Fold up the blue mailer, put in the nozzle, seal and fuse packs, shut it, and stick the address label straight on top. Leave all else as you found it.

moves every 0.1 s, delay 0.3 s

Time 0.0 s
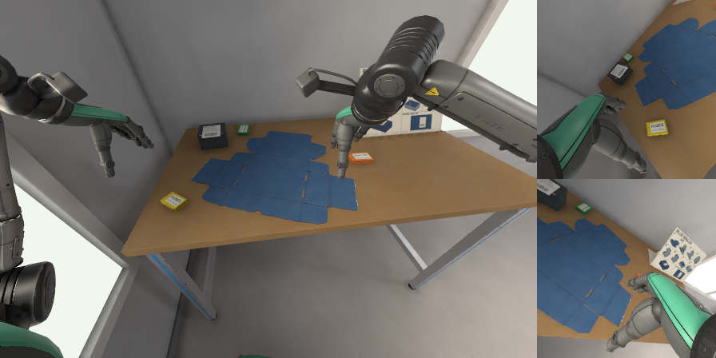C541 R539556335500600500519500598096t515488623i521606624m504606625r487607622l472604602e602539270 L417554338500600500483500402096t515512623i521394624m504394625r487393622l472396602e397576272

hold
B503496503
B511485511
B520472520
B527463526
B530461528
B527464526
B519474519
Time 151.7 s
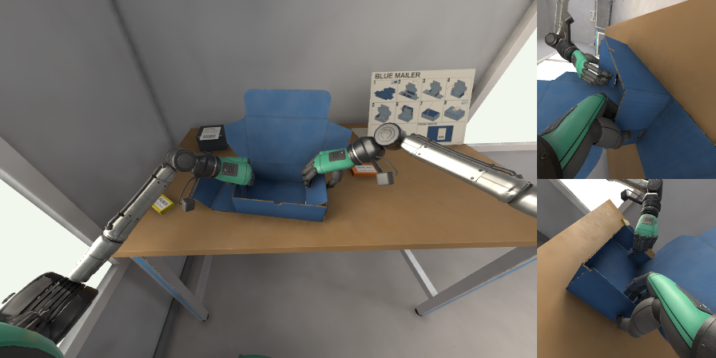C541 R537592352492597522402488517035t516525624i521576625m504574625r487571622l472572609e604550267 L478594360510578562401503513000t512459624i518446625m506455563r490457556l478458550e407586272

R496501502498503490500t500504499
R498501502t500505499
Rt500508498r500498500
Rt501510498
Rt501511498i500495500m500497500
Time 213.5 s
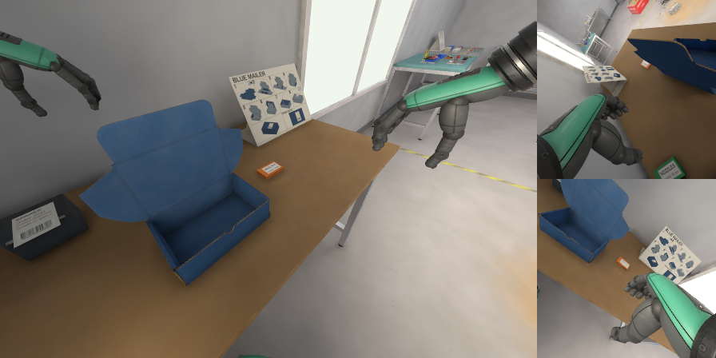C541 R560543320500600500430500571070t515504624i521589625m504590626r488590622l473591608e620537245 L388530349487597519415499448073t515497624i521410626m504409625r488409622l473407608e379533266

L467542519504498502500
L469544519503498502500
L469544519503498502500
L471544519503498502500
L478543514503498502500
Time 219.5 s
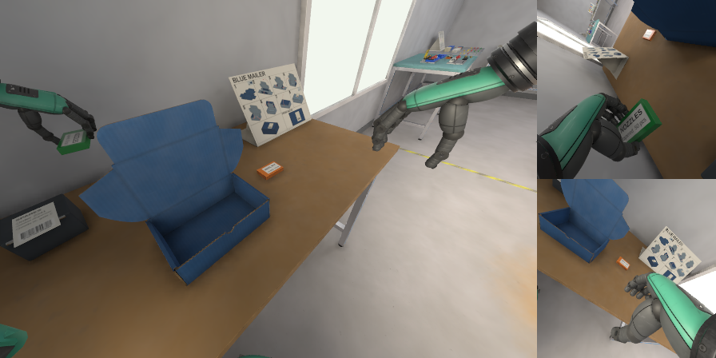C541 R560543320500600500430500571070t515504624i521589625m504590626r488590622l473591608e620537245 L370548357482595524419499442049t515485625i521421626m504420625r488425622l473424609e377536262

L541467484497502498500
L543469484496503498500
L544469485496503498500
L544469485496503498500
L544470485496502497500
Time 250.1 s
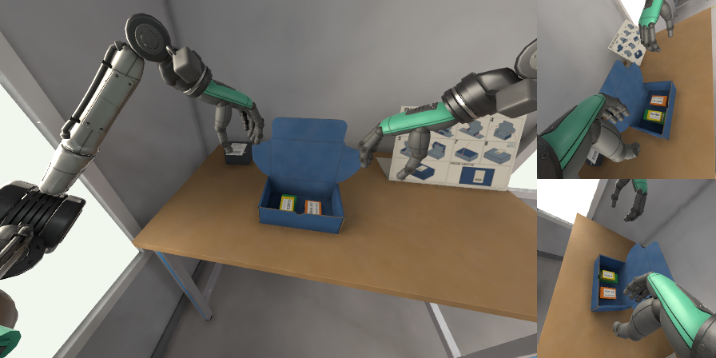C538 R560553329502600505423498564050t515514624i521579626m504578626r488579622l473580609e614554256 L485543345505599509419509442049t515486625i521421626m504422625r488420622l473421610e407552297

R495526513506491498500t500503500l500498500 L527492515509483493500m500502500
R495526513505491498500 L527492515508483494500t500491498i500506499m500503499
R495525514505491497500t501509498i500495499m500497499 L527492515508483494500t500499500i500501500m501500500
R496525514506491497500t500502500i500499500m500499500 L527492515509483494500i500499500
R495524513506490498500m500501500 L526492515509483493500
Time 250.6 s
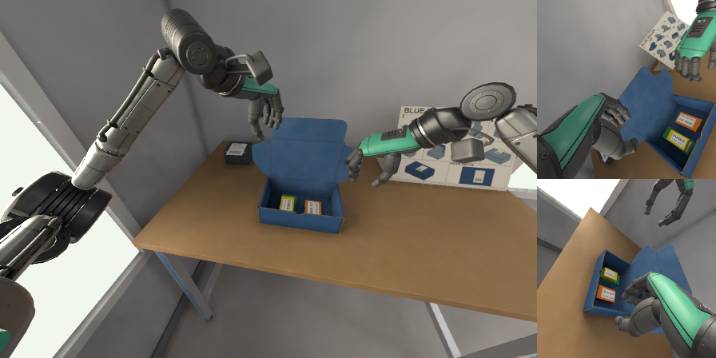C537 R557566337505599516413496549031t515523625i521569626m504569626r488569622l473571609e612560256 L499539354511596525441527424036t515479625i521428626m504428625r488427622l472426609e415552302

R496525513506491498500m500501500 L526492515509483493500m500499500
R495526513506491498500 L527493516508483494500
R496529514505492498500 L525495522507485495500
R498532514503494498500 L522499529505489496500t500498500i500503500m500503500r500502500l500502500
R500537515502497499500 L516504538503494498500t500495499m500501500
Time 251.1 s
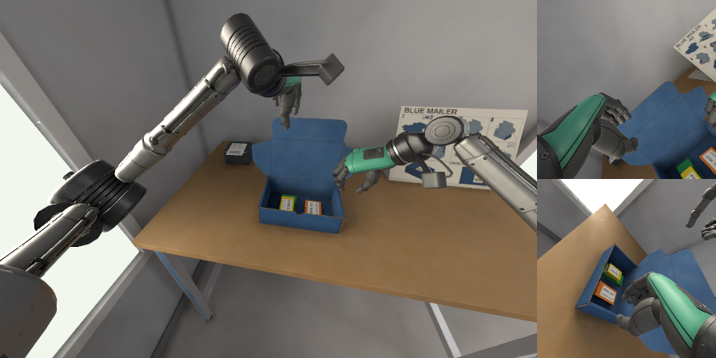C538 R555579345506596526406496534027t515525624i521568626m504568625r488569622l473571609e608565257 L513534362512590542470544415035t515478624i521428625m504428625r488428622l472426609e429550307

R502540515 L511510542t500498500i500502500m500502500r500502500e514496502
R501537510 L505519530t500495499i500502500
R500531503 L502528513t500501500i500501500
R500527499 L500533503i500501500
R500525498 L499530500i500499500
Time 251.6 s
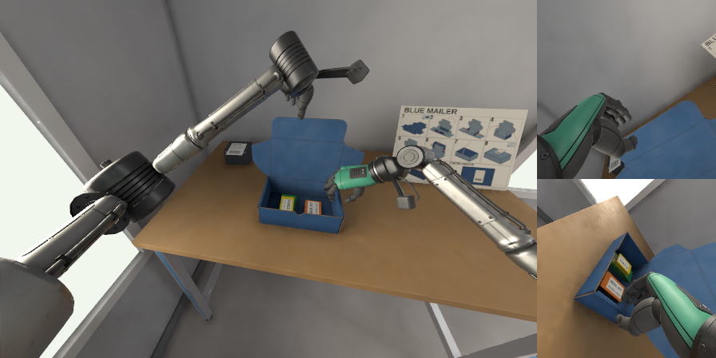C538 R555597352506595530404497527027t515525625i521568626m504568625r488569622l473571609e604571258 L522536379509587548484549414030t515475624i521431625m504430625r488430622l473428609e442547309

R500515499 L500520500
R500506500
hold
hold
hold
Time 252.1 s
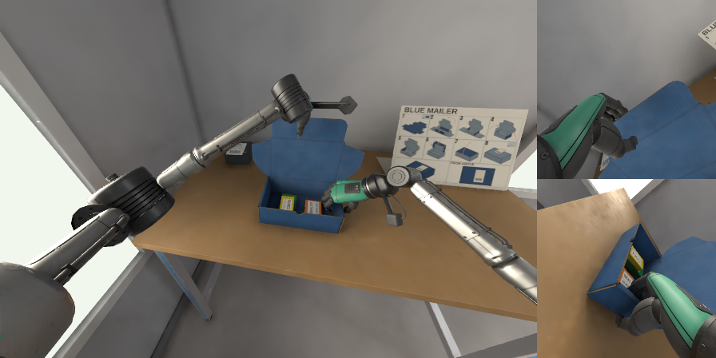C538 R555609352506595530404497527027t515525625i521568626m504568625r488569622l473571609e602575256 L522549381509587549483550415030t515476624i521431625m504430625r488430622l473428609e440554308

hold
R499499500
hold
hold
R500499500
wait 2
R500501500
R500504500
R500506499
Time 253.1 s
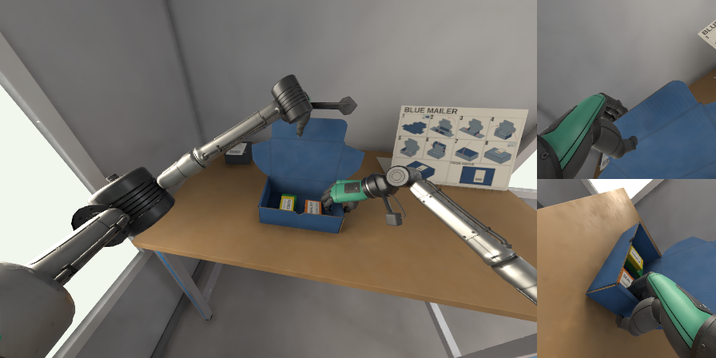C538 R555609353506595531404497527027t515525625i521568626m504568625r488569622l473571609e602575256 L522549381509587549483549415030t515476624i521430625m504430625r488430622l473428609e440554308

R500507499
R500507500
R500507500
R500507499
R500507499
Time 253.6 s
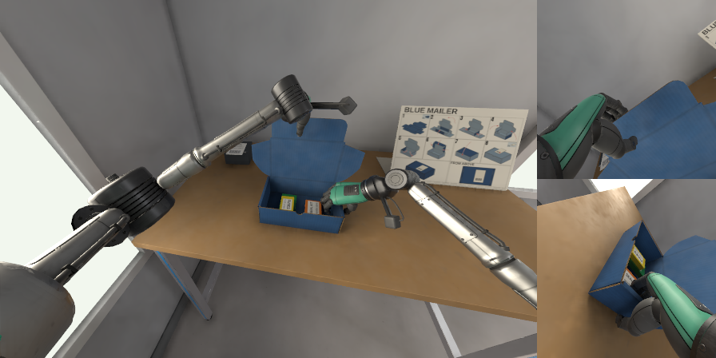C538 R555611353506595531404497527027t515525625i521568626m504568625r488569622l473571609e602576256 L522549381509587549483549415030t515476624i521430625m504430625r488430622l473428609e440554308

R500507500
R501509500i501501500
R501509500i501502500
hold
Ri502503501
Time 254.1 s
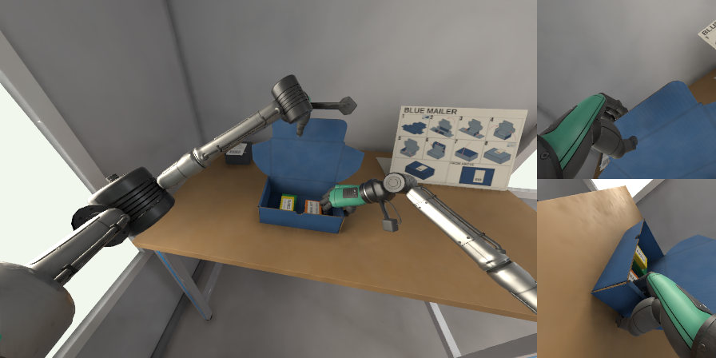C537 R554614353505595531404496527027t515525625i520566625m504568625r488569622l473571609e602577256 L522549381509587549483550415030t515476624i521430625m504430625r488430622l473428609e440554308

Ri502504502
hold
R501509499 Lt500496500i500505500m500505500r500506500l500505500
R501511499i501505502
Li500505500r500506500l500505500
Ri501506502 Lt500497500i500505500m500505500r500506500l500506500
Lt500497500i500505500r500506500l500506500
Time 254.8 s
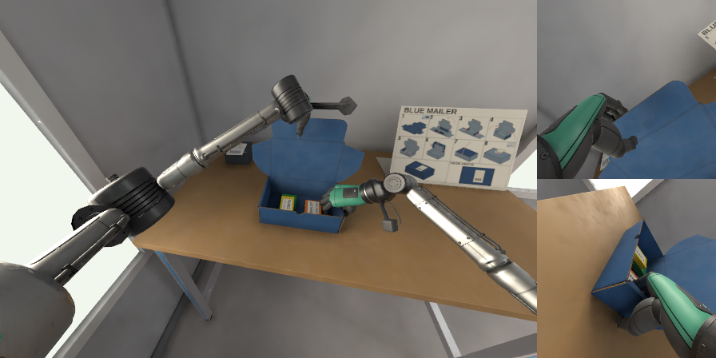C537 R554614353504595532404495527027t515525625i521566625m504568625r488569622l473571609e601577256 L522549381509587549483550415026t515474624i521433625m504433625r488433622l472430610e440554308

Ri502507502 Lt500497500i500505500m500505500r500506500l500506500
Lt500497500i500506500m500505500r500506500l500506500
Ri502508501 Lt500497500i500506500m500505500r500506500l500506500
Lt500496500i500506500m500505500r500506500l500506500
R501511499i502508501 Lt500496500i500506500m500505500l500506499
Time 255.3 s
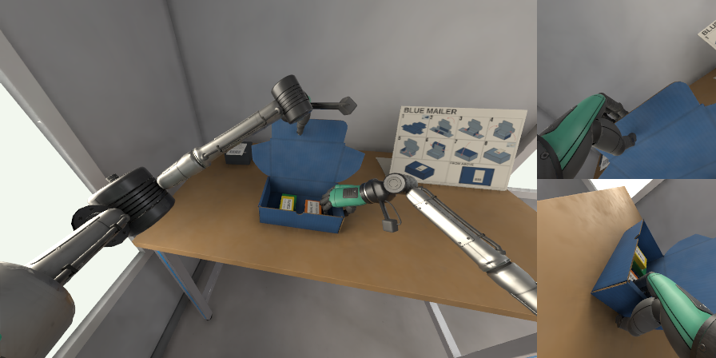C537 R554613353504595532404495527027t515525625i521566625m504568625r488569622l473571609e601577256 L522549382509587549483550415015t515470624i521440626m504439625r488442622l472438610e440554308

Ri502508502 Lt500498500i500505500m500505500l500501499
Ri502508502 L500501501t500499500i500503499m500503500r500502499l501502499
Lt501486495i499508496m500502498r500503500
Ri502508502 Lt503473489i498515493m500504497
Lt505462482i498516491m500506495r500502500
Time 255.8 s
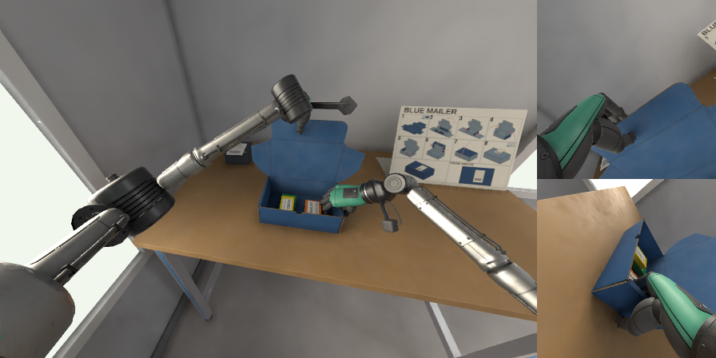C537 R555614353504595532404495527027t515525625i521567625m504568625r488569622l473571609e601577256 L522549381509587549483550415006t515468625i521447627m504447625r488449622l472445609e440554308

Ri502509503 Li499513492m500505497
Li499514492m500505498r501505498
Lt504467484r501507497l500501500
Lt503468485i496516493m501507497r501507496
hold
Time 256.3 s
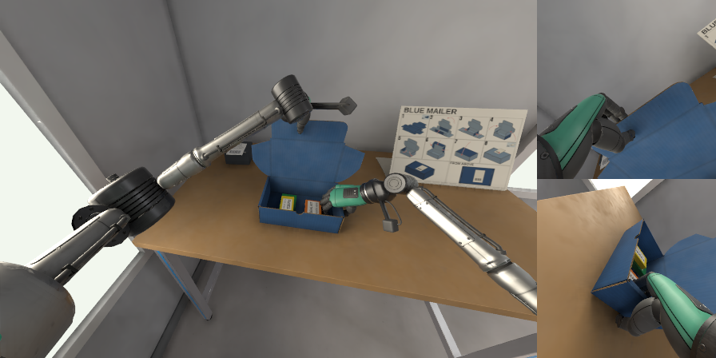C537 R555613353504595532404495527027t515525625i521567625m504568625r488569622l473571609e601577256 L522549381509587548483549414000t516463623i523451625m504449623r487449623l473445609e440554308

Ri502510501
hold
hold
Ri502510502 L500499504
Lm500507496l501502499
hold
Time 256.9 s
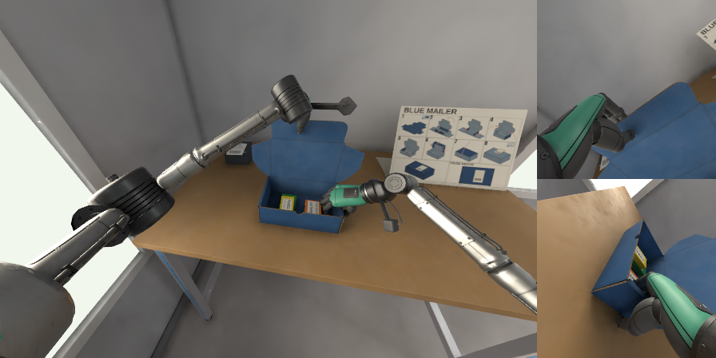C537 R555613353504595532404495527028t515525625i521568625m504568625r488569622l473571609e602577256 L522549381509587548483549414000t515463624i521451625m505450623r487450622l473445609e440554308

hold
Ri501510502 L498502491508500498500
L496505481515499496500
L495507478519500496500e476519491
Ri502511501 L496508483518500496500e480517490
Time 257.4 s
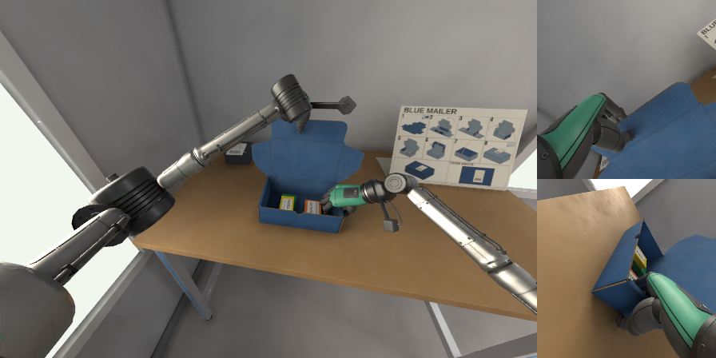C537 R555613353504595532404495527028t515525625i521568625m504568625r488569622l473571609e601577256 L522549382509587548483549414000t515464624i521451625m505450623r487450622l473446609e440554308

L498509491518499496500e485516490
Ri502510501 L499511498518499496500e489516491
L500513501518500496500
L500516503518500496500
L501519505518499495500
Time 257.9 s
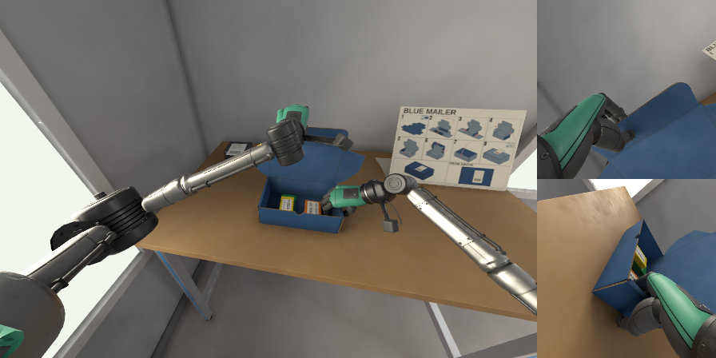C537 R555614353504595532404495527028t515525625i521569625m504568625r488569622l473571609e601577256 L520551374514569571487572432000t515464624i521451625m505450623r487450622l473446609e431563304

L501522507518499495500t504469485m500509495r502507496l500501500
R500512500 L502526509517500496500
L502529511517500496500e505513494
Ri503509502 L502531513515500496500
Ri503508502 L503531513512500497500
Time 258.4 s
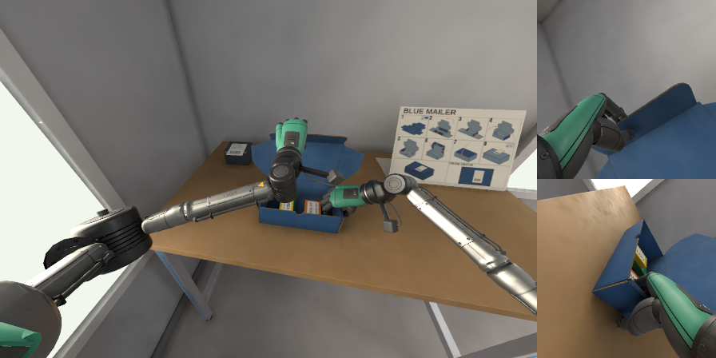C537 R555614354505595532404495527028t515525625i521569625m504568625r488569622l473571609e601577256 L520554375517541590492591460000t515462623i521450625m505449623r487449622l473445609e428571300

L502524509506500498500r501506497
hold
R499512500i502508502
hold
Ri502508502
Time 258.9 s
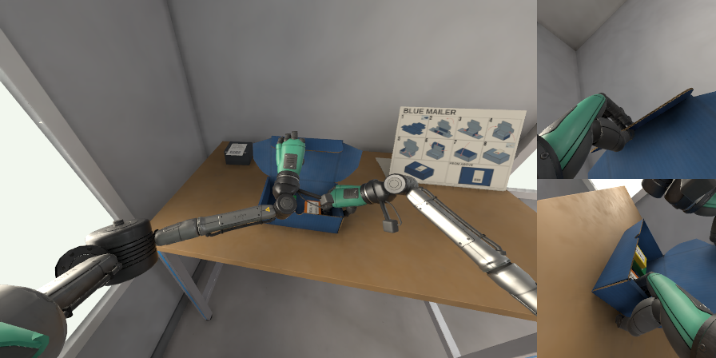C537 R555614354504595532404495527028t515525625i521569625m504568625r488569622l473571609e601577256 L521561379519515597497599485000t515462624i521449626m504448623r488450621l473446609e431575298

Ri502508502
Lt502477490i498514494m501509496r501504498
L500509501494500501500t501492497i499505498m500503498r500502499
L500506499492500501500t500501500i501500500m500499500r500499500l500499500
L499502497491500501500i501499500m500499500r500499500l500498500
L499499496492500501500t500502500i501499500m500499500r500499500l500497500
L499497496492500502500t500502500i500499499m500498500r500499499l500497500
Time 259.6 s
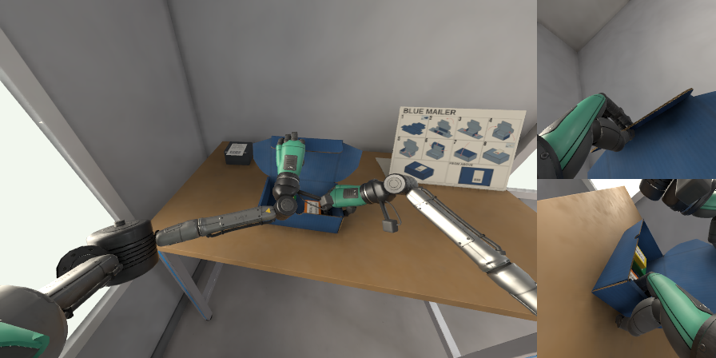C537 R555614354504595532404495527028t515525625i521568626m504568625r488569622l473571609e601577256 L521562379519516597497599485000t515462624i520448626m503448624r487449622l473446609e431576298

L499496496493500502500t500503500i500499499m500498500r500498499l500497500
L499494493493500501500t500508500i500487499m500490500r500490499l499490500
L498492489494500501500t500512500i500484498m500487500r500486499l500490501
L496489484494500501500t500509501i500482498m501484501r500487499l500491501
L495486480494500502500i499493500m501490501r501489500l500492500e491494501
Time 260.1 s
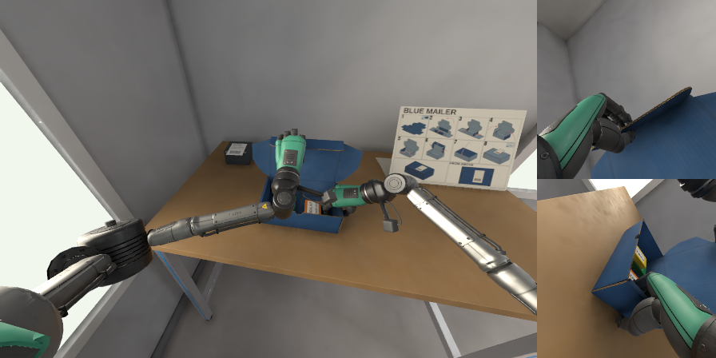C537 R555614353504595532404495527028t515525625i521568626m504568625r488569622l473571609e601577256 L520559375518528594495596473005t515465624i522445626m503445624r487445622l473443609e428575298

L496485478494500502500i499500501m501498501r501496501
L496486479494500501500r500500501
Ri502509501 L498492487
hold
hold
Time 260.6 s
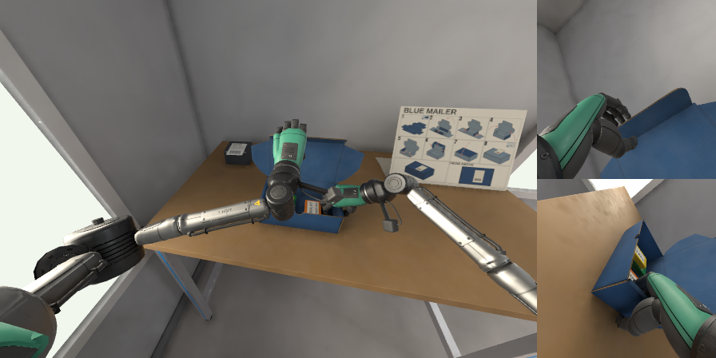C537 R555613353504595532404495527028t515525625i521568626m504568625r488569622l473571609e601577256 L518553366517538591493593463033t515476625i521428625m504428625r488428621l473429609e425573298

Ri502509502
hold
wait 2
L500502502
hold
hold
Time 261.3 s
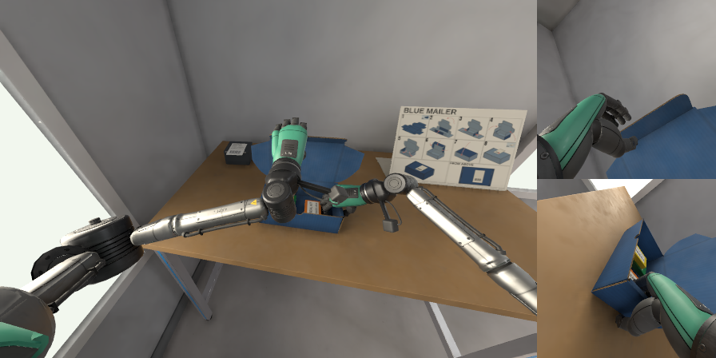C537 R555614353504595532404495527028t515525625i521568625m504568625r488569622l473571609e601577256 L518551362517540590493591460031t515476625i521430625m504430625r487430622l473428609e424573298

hold
R500490494t500499500i502511502m500501500r500501500l500501500 L482501495
R499468490 L463501489e462494486
R498448489i500503500 L452499484e452490481
R498446488500501500500i498493499 L454498483499500500500e454488479
R504463492497506504500i498492498 L467501491495501498500e467490483
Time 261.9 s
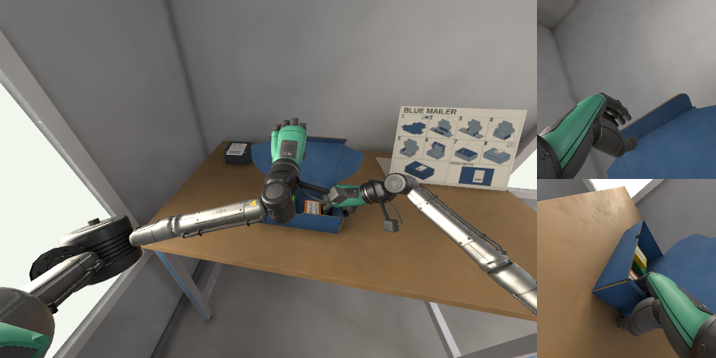C537 R555613352505595531404496527031t515525625i522573627m504568625r488569622l473571609e602577255 L516552361518541590493591460031t515476625i521430625m504430625r487430622l473428609e422573296

R510481499495511509500i499493499 L481504501491502495500e479491489
R513492503494514512500 L488506508489502493500
R513493504494515512500 L489506509489502493500
R511492502494515512500 L488505507489502493500
R511492502494515512500 L487505506489503493500
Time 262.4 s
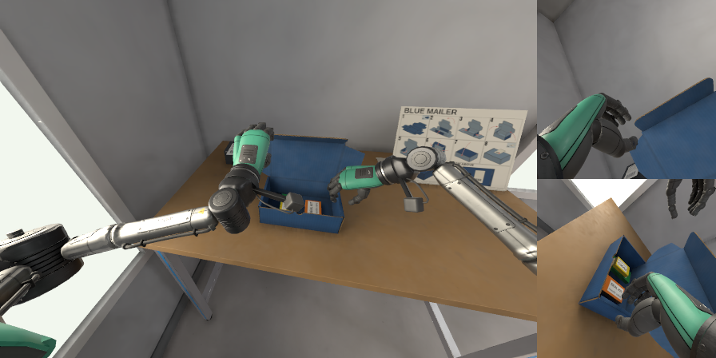C537 R556592348502596528407492535030t515524625i521571626m504569625r488570622l473572609e607571255 L497552356521545587495589455031t515476625i521430625m504430625r487430622l473428609e403568288

R511492501494515511500 L488505506489503493500
R512492502494515511500 L488505507489503494500
R512493502495514512500 L488506508489502494500
R512493502495514512500 L488506508489502493500
R512493501494515512500 L489506507489503493500
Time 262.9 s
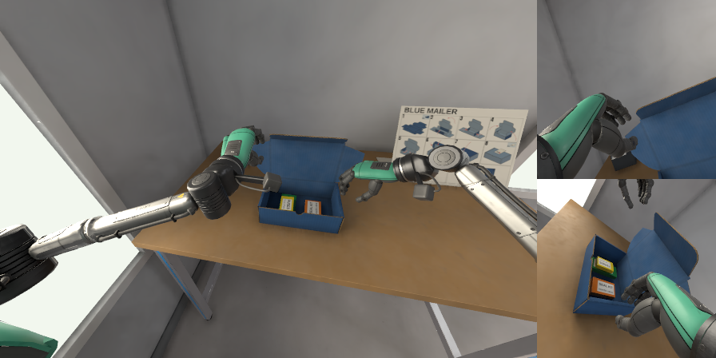C538 R561588349487597519422479559030t515524625i521569626m504569625r488570622l473572609e609572251 L492556359531558575503579438031t515476625i521430625m504430625r487430622l473428609e396564284

R512492501494515511500 L488505507489503493500
R512492501494515511500 L488505508489502494500
R511493501494514512500 L488506508489502494500
R511493502495515512500 L488506507489503493500
R512493501495515512500 L488506507489503493500
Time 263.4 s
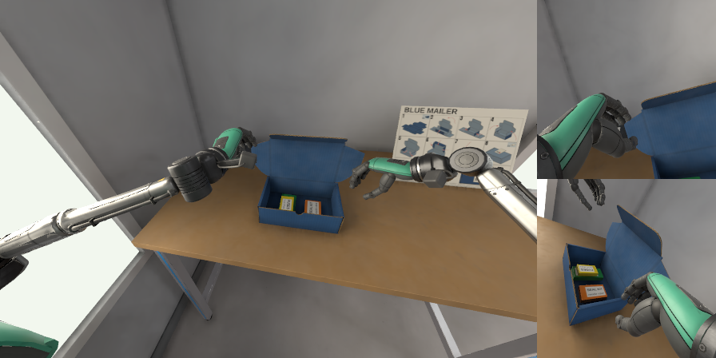C538 R567584349471595515446471579030t515524625i521569626m504569625r488570622l473572609e611572246 L486559362542567561508564424031t515476625i521430625m504430625r487430622l473428609e391559280

R511492501494515511500e506496491 L488506507489503493500
R511493501494514511500 L488506508489502494500
R512492501494515511500 L488506508489502493500
R512493501494515512500 L488506508489503493500
R512492501495515512500 L488506508489503493500
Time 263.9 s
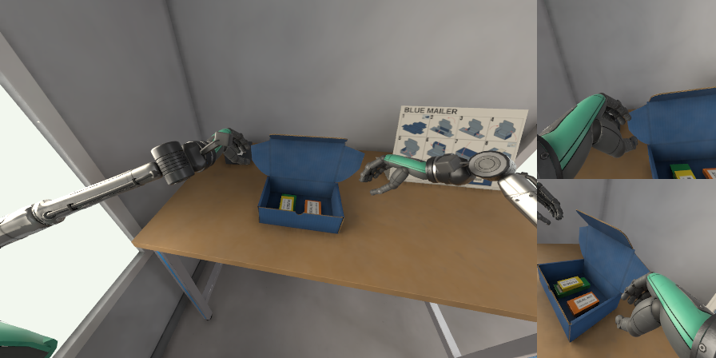C538 R572580350456588515475472593030t515524625i521569626m504569625r488570622l473572609e613572242 L480562366553572545511547412031t515476625i521430625m504430625r487430622l473428609e386555277

R511493500495514512500 L488506508489503494500
R511493500494514512500 L488507507489502494500
R511493500494515511500 L488506507489502493500
R511493501494515511500 L488507508489502493500
R511493501495515512500 L488507508489503493500
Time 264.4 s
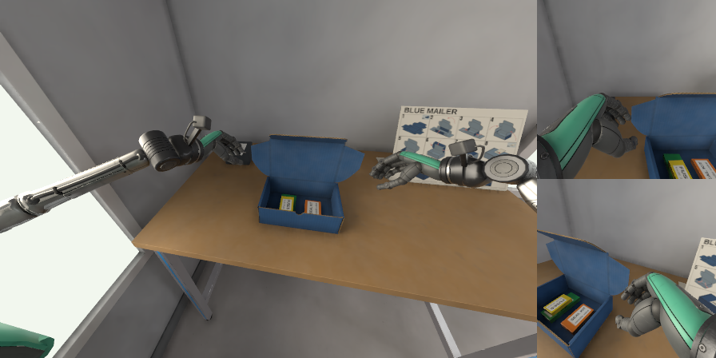C538 R577576351442579520506479598030t515524625i521569626m504569625r488570622l473572609e615571237 L475566369564572528511527405030t515476625i521430625m504430625r487430622l473428609e384551275

R511493500494515512500 L488507508489503493500
R510494503495514511500 L490506510490502494500
R505497518496509508500 L500506521493502496500e513505517
R499503535498505504500t500503500i500497500m500497500r500497500l500498500 L512507533496501498500t500497499i500502500m500502500r500503500l500503500
R493505545499502501500t500505499i500496499m500499500l500497500 L522507540t500495499i500501500m500501500
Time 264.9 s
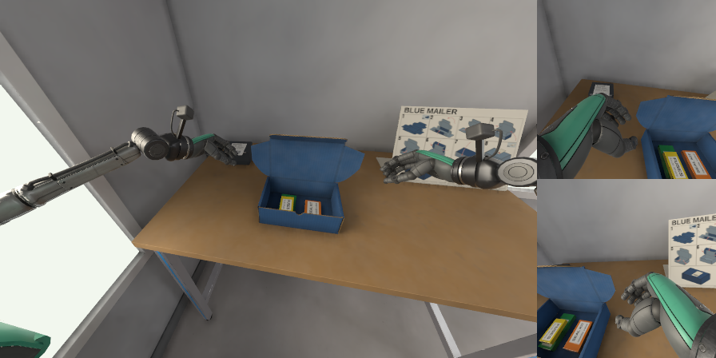C538 R583572351433568529534493594030t515524625i521569626m504569625r488570622l473572609e617570234 L469569372573567511509507401030t515476625i521430625m504430625r487430622l473428609e384550275

R489507544t500502500i500498500m500498500l500498500 L526507537t501484496i500507498m500503499
R480503530t500501500l500499500 L529504521t500501500i501500500m500499500
R472500514 L531501503t501490498i500506499m500503500
R468498505 L532498493t499507502i500498501m500500501
R469499503 L530498492t500496500i500501500m500501500
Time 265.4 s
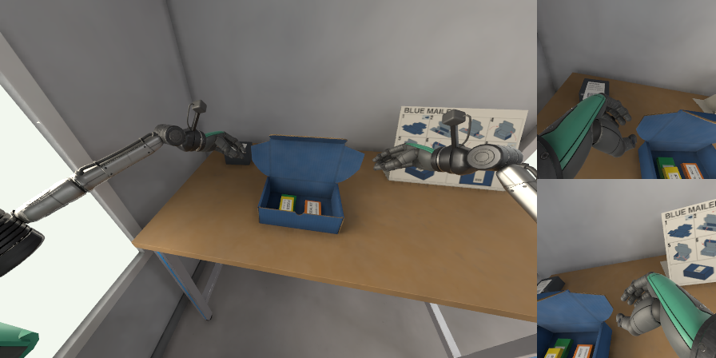C538 R582573367431564533543500590024t515528624i521566625m504567625r488567622l473569609e610572248 L475573387576564505507499400023t515470623i521433625m504432625r487433622l473431609e396555288

R480500503 L519500496t499507501i500498501
L508501499t500504501m500501500
hold
hold
hold
